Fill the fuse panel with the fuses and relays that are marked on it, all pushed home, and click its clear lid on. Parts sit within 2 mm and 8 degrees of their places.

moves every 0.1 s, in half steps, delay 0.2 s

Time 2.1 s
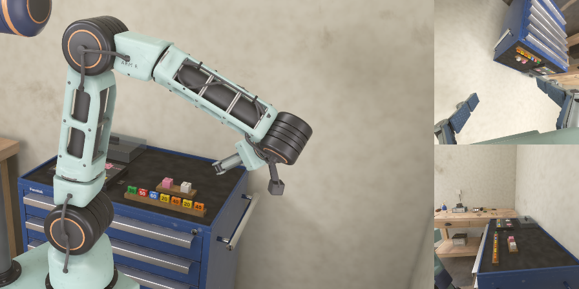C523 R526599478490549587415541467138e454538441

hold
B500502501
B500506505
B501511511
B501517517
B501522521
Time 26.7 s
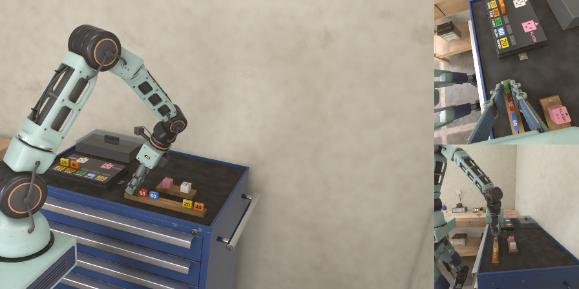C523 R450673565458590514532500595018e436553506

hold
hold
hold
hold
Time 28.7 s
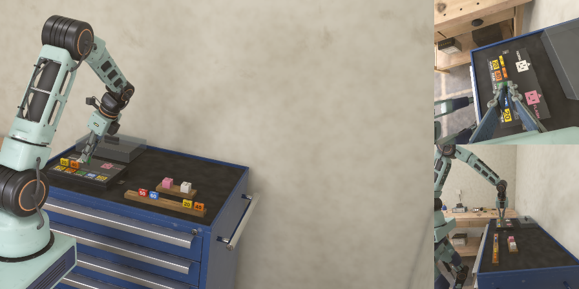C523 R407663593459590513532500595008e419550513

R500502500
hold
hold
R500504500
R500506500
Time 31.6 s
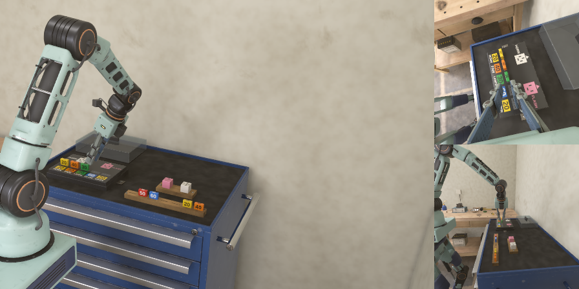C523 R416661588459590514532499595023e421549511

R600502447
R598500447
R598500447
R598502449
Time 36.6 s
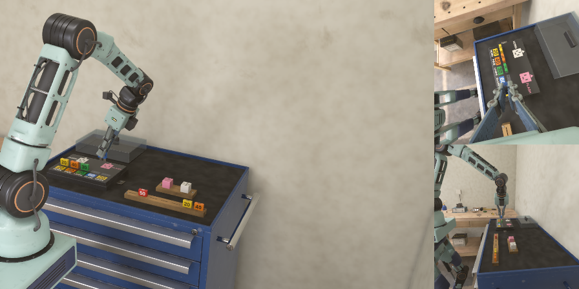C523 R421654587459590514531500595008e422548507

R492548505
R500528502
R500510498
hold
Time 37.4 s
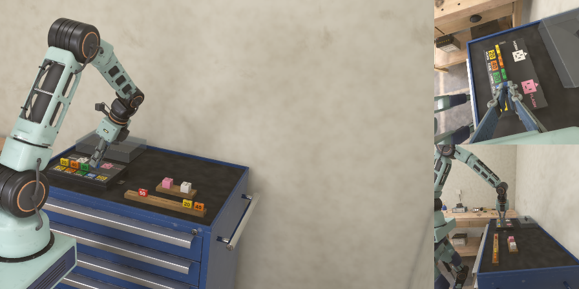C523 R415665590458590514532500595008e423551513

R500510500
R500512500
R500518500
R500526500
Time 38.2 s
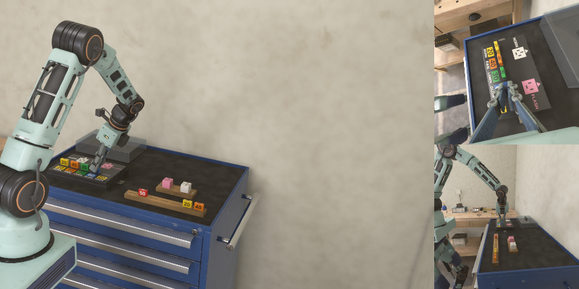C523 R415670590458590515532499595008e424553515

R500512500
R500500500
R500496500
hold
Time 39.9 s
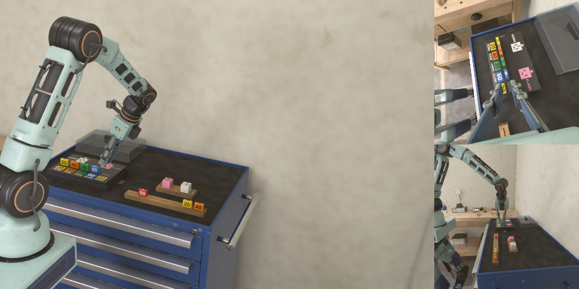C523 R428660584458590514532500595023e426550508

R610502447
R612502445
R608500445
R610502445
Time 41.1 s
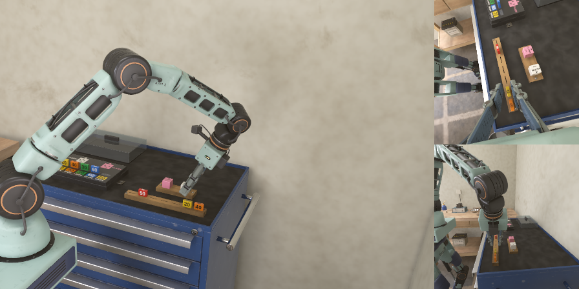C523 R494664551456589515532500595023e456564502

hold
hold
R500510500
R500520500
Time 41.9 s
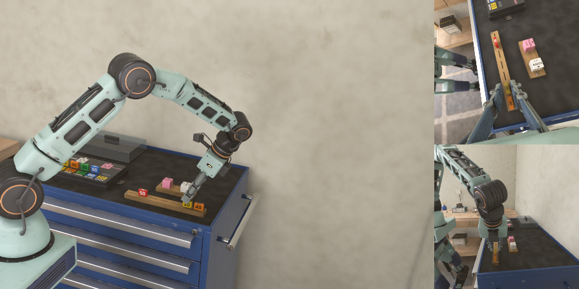C523 R495670550456589515532500595023e458566503

hold
R500502500
hold
hold
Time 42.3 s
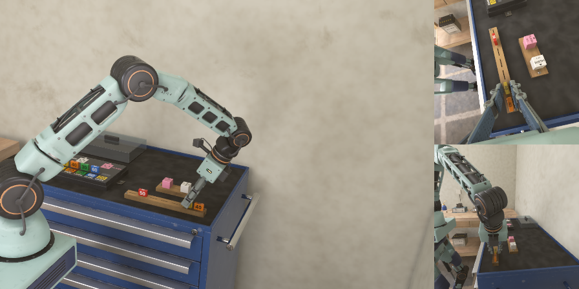C523 R495673550456589515532500595016e459568503

hold
hold
hold
R500496500
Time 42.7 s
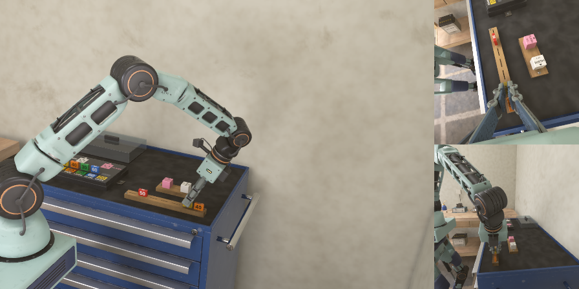C523 R495673550456589515532500595008e459568503

R500480500
R496458502
R481438509
R463430520
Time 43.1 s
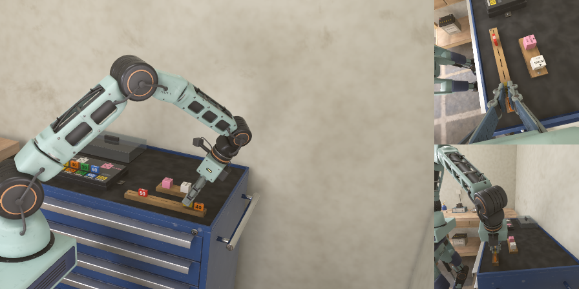C523 R495672550457589515532500595008e458567503

R434444534
R411468546
R398488553
R396498555
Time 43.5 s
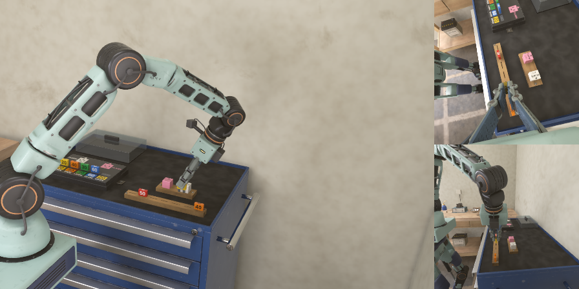C523 R487659554457589515532500595008e450559501

R392500557
R392500557e451480515
R394498555
R394498553
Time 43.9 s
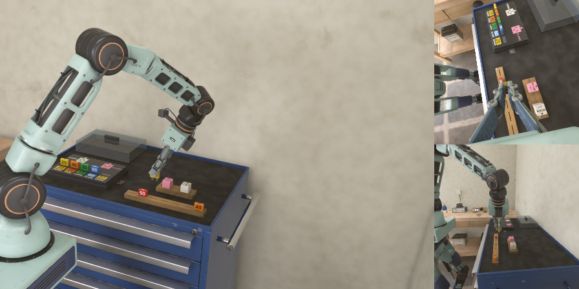C523 R465657566457589514532500595008e439553503

R392500555
R394504553
R404518550
R423532539
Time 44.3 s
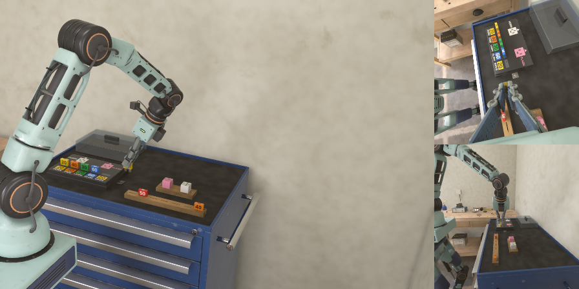C523 R442657578457589514532500595008e430550506

R454536525
R481534511
R496520502
hold
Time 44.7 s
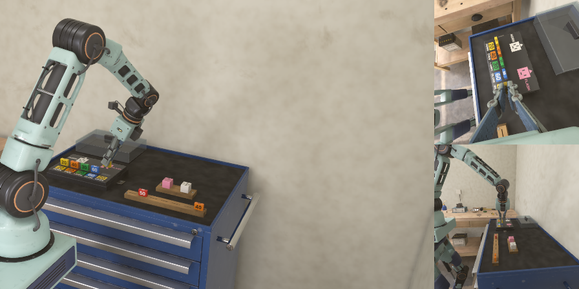C523 R425663587457589514531500595008e426551511

hold
R500500500
hold
R500504500
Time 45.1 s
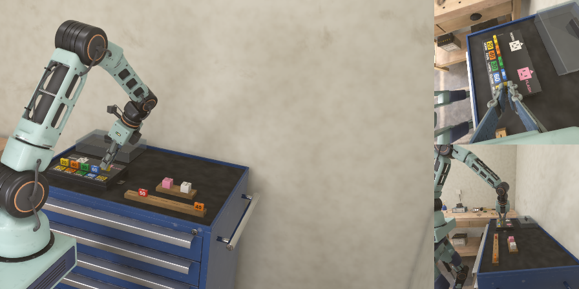C523 R425665587457589515532500595008e427552512

R500506500
R500508500
R500512500
R500520500
R500526500
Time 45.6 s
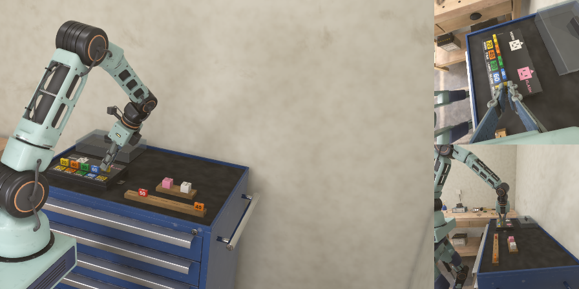C523 R425667587457589514532500595008e427552512

R500532500
R500536500
R500530500498500500500
R500526500
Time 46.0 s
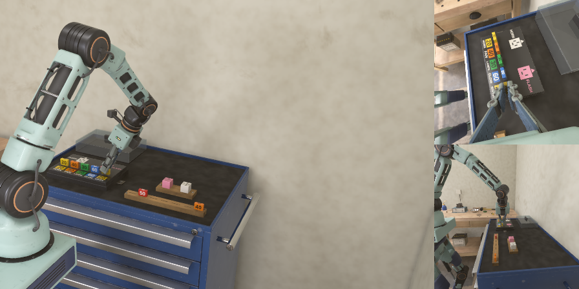C523 R425670587457589515532499595008e429554514

R500514500
R500500500
R500498500
hold
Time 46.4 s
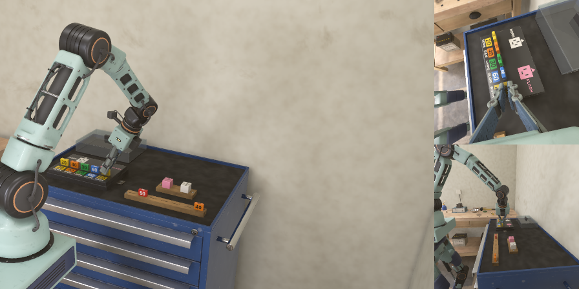C523 R425670587456589515531499595008e429554514

hold
R500498500500500500515
R500500500
R500500500
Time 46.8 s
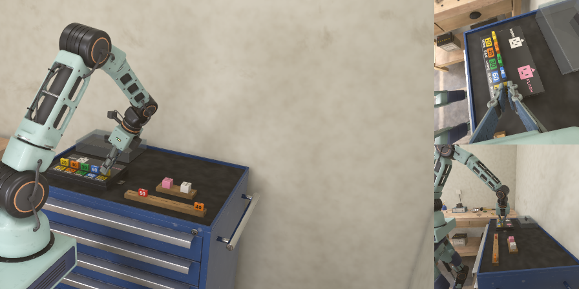C523 R425670587456589515531500595008e429554513

R500496500
R502478500
R510462499500502500500
R534458494500518500500
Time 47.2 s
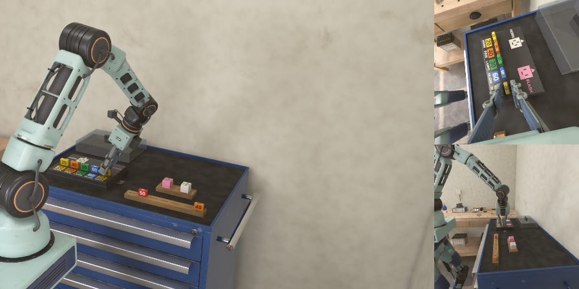C523 R425669587456589515531500595023e429553513

R561462490500534502521
R579476485500548502500
R585490486502556502500
R585496486502560502500
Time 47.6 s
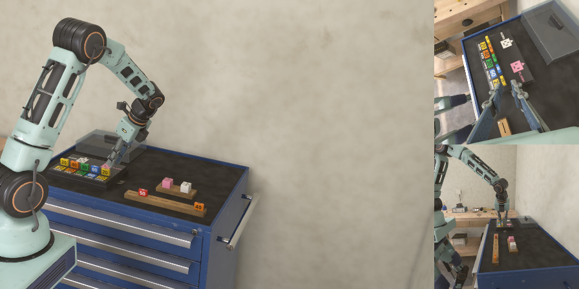C523 R434660586459589522547500588031e427550508

R587500486502558502500
R587500486502558500500
R587500486502560500500
R585500486502560500500
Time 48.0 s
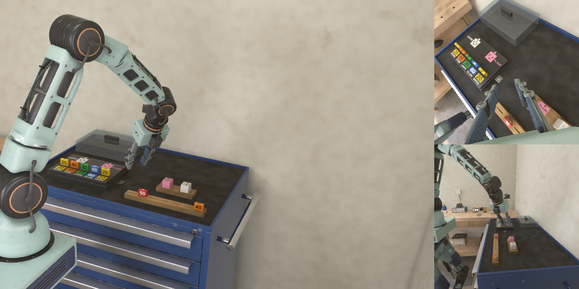C523 R452660583471587539581500559044e428547501

R585500486502558500500
R587500486502560500500
R587500484502560500500
R583506484502558500500
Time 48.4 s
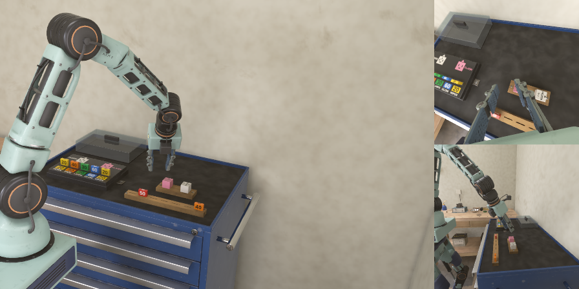C523 R471660579491587549598500518044e427546497

R581514485502556500500
R559522490500542498500
R534526494500526498500e503508520
R514518497
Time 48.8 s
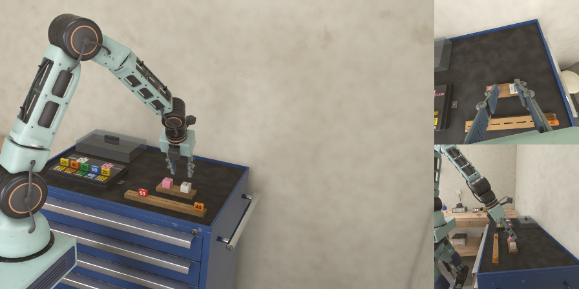C523 R489662576512586550597501476044e428546498

hold
hold
hold
R498512500
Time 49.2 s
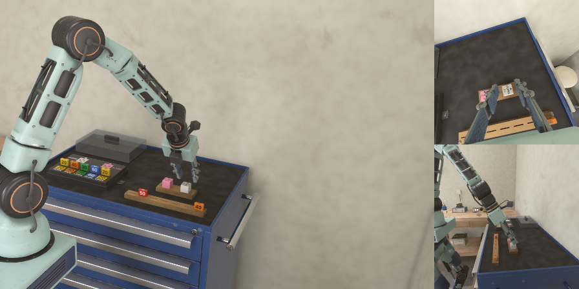C523 R492665575516586549595500469044e428547501

R498524498
R498534498
R498536498500502500500
R498528498
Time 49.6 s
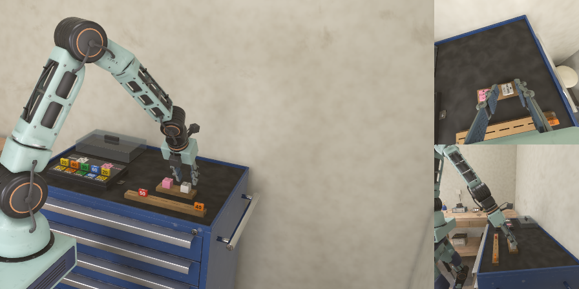C523 R491668575516586549595500469044e430548501

R500518500500500500460
R500508500500500500460
R500502500500500500460
R500500500500500500462
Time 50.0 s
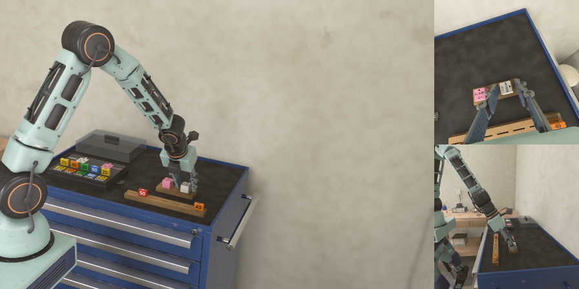C523 R491673575516586549595500468042e433550502

hold
hold
hold
hold
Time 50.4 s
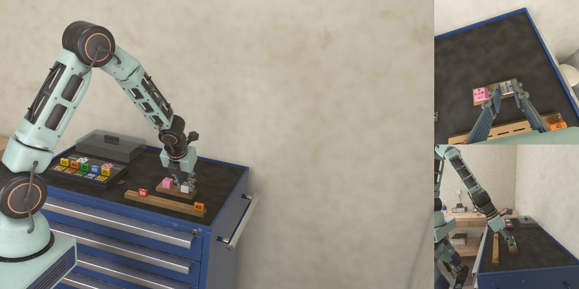C523 R491674575516586549595500468027e434550502

R500496500
R500476500
R496452502500498500500
R480432507500492500500
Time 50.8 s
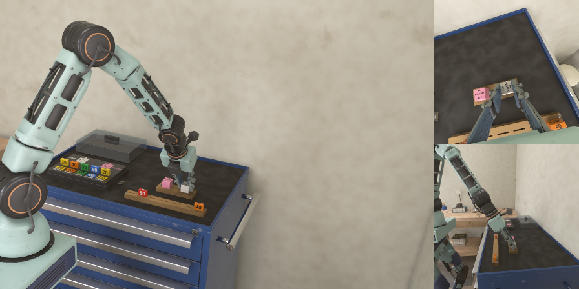C523 R491673575516586549595500468027e433550502

R457424517500484500500
R426444531500466500500
R399470541500452500500
R384488548500444500500
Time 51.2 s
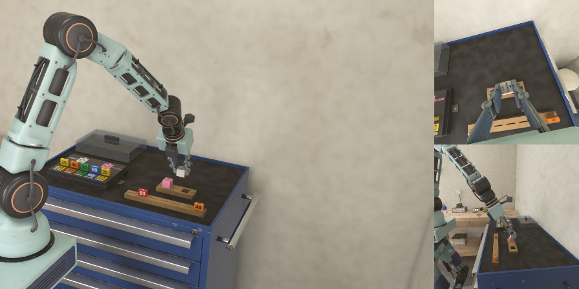C523 R485658578512586550597500477027e425545498

R378496548500442500500
R378502548500442502500
R381502546500444502500
R383500546500444500500
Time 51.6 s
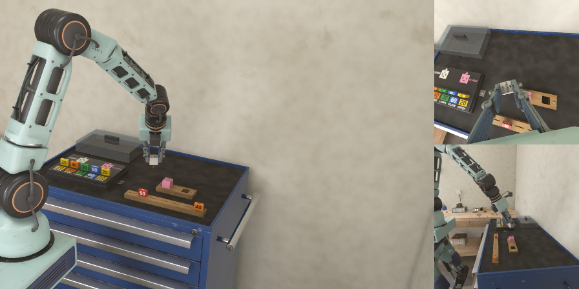C523 R460656588491586550598499518027e421544497

R379498546500442500500
R379502546500442502500
R383502546502444502500
R383500544502444502500e494524552
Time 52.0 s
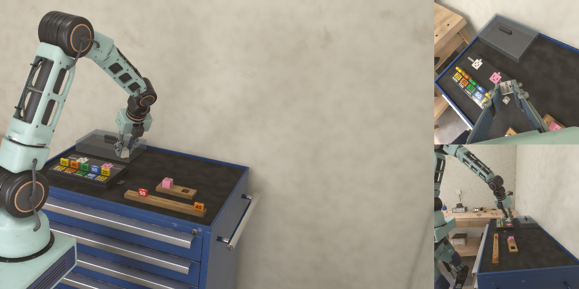C523 R434656598471586541582500558027e421546503

R383502542502446500500
R393518539500448500500
R411534534500454500500
R446540520502468502500
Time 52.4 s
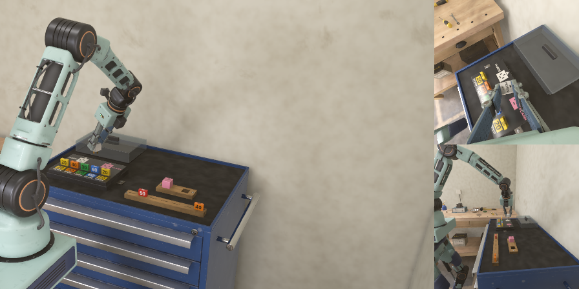C523 R409657607456586526551500586027e420551515

R475536508502482502500
R494520502
hold
hold
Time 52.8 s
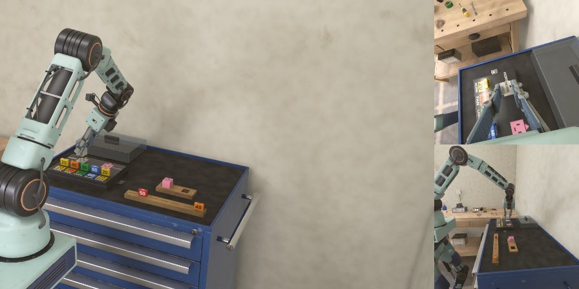C523 R399665611451586516531500595027e421559526

hold
hold
R502506500
R502510500
R502512500
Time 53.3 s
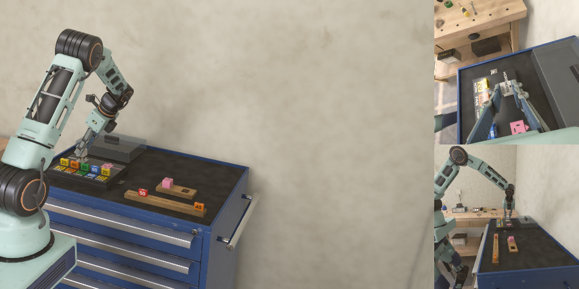C523 R399665611451586516532500595027e422560526

R500514500
R500522500
R500532498
R502542500
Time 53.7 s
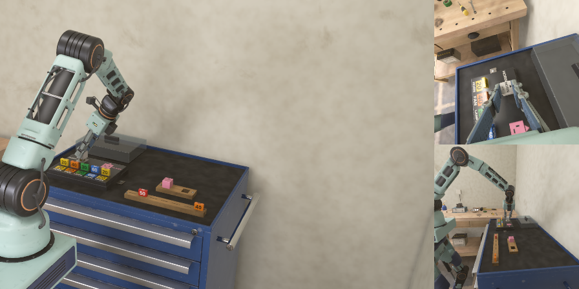C523 R399667612451586516532500595027e422561527

R502550500
R500550500
R500538500496500496500
R500520500
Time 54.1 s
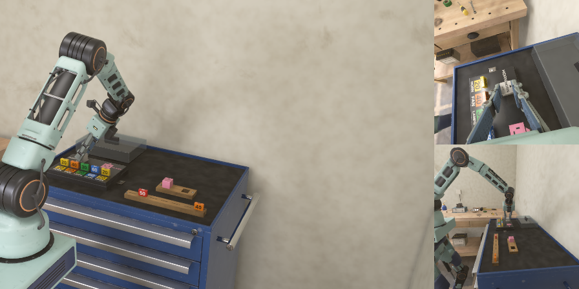C523 R399670611450585518532499595027e424562528

R500502500
R502496500
hold
hold
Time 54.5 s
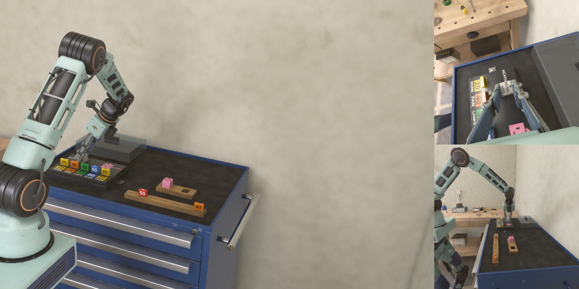C523 R399670611451585517532499595027e423561527

R502498500498500498517
hold
hold
R500496500
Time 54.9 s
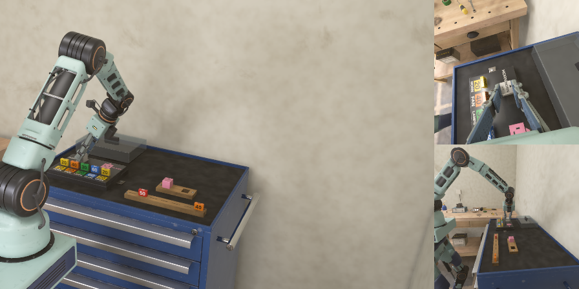C523 R399670611451586517532499595029e423561527

R502480498
R508462495500502500500
R537456484500516500500
R566462474498534498500
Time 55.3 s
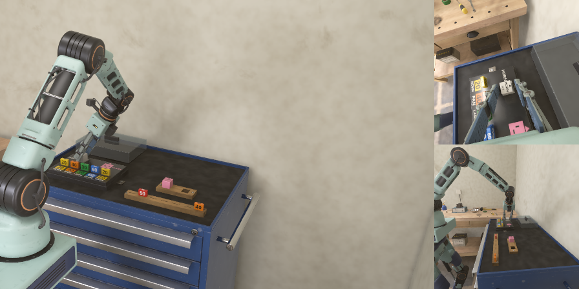C523 R400667611452586516532500595044e423561527

R589476466498548498500
R597490462498556498500
R603500461496560498500
R601502461496560498500
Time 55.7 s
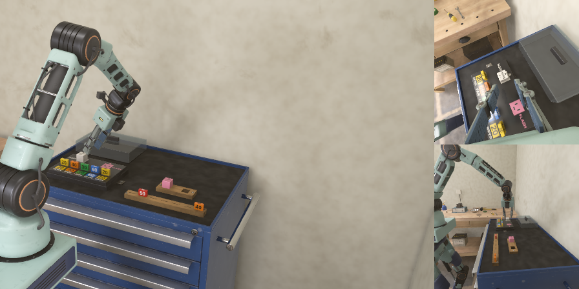C523 R412660606457587526552500585044e422553516

R603500461496562498500
R601500461496560498500
R599500461496558498500
R601502461496560498500
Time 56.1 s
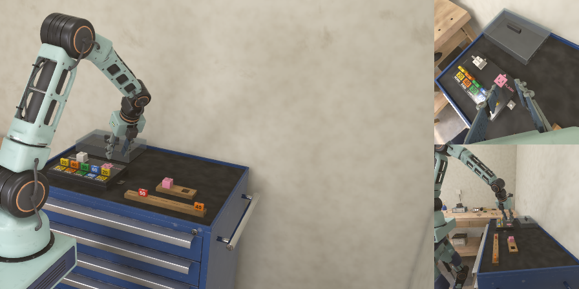C523 R434660598474588541585500553044e421547505

R601500461496560498500
R599502461496560500500
R599508461496560500500
R591516464496554500500
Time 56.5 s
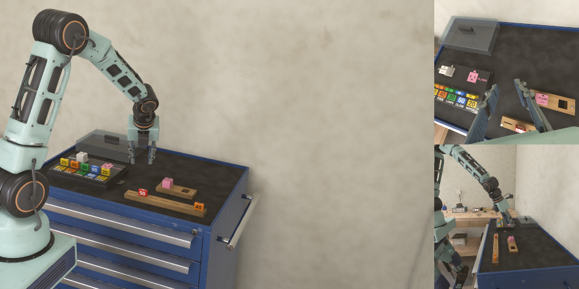C523 R456660589495589545599500511044e419544500

R564524474496540500500
R535526486496524500500e500508524
R513518493e497506516
Re498502506
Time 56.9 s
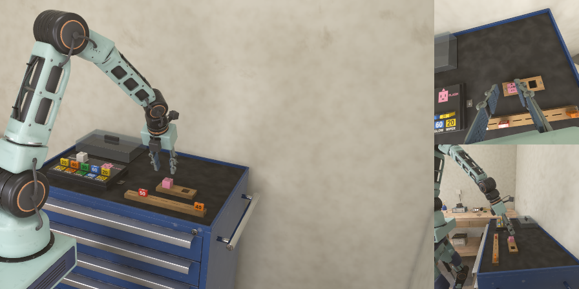C523 R474663581511590542596501473044e419545502

hold
hold
R500512502
R502522500
